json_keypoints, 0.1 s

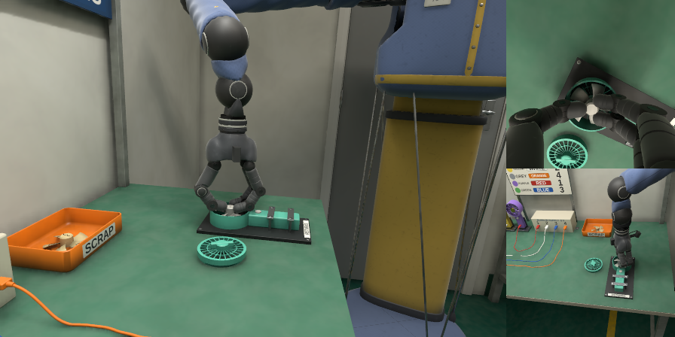R 677 -400 35, 1 0 -100, -70 72 -1, 8, tips 0 -17 158, 15 12 159, -15 15 159. Base. Camera 1256 -57 304, -87 -43 -25, -46 89 5
{"arm": {"points": [675.9, -399.2, 155.3, 686.7, -409.7, 35.5, 667.1, -389.4, 35.2], "thumb": [0.0, -17.3, 157.9], "index": [15.2, 12.3, 159.2], "middle": [-15.2, 14.5, 159.4]}, "base": [0.0, 0.0, 0.000]}

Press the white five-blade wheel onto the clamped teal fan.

{"arm": {"points": [675.9, -398.5, 141.8, 683.4, -406.3, 21.9, 669.4, -391.9, 21.8], "thumb": [0.0, 5.7, 143.0], "index": [15.2, -5.5, 148.8], "middle": [-15.2, -5.5, 148.4]}}
